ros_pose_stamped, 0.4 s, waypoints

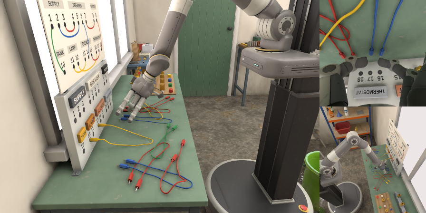R 710 -20 48, 53 -7 -84, 23 97 7, 22, tips 0 -24 158, 30 125 157, 0 22 160, -30 125 157. Camera 623 925 479, -5 -91 -41, -100 7 -4
pose: {position: {x: 0.7098, y: -0.0198, z: 0.0484}, orientation: {x: 0.123, y: 0.952, z: 0.001, w: 0.279}}
gripper: {position: 0.0221}
thumb: {thumb_x: 0.0000, thumb_y: -0.0235, thumb_z: 0.1577}
index: {index_x: 0.0303, index_y: 0.1246, index_z: 0.1569}
middle: {middle_x: 0.0000, middle_y: 0.0219, middle_z: 0.1602}
ring: {ring_x: -0.0303, ring_y: 0.1247, ring_z: 0.1570}

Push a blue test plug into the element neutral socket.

pose: {position: {x: 0.7265, y: -0.0236, z: 0.0092}, orientation: {x: 0.119, y: 0.953, z: 0.002, w: 0.279}}
gripper: {position: 0.0218}
thumb: {thumb_x: 0.0000, thumb_y: -0.0234, thumb_z: 0.1577}
index: {index_x: 0.0303, index_y: 0.1247, index_z: 0.1568}
middle: {middle_x: 0.0000, middle_y: 0.0218, middle_z: 0.1601}
ring: {ring_x: -0.0303, ring_y: 0.1242, ring_z: 0.1579}
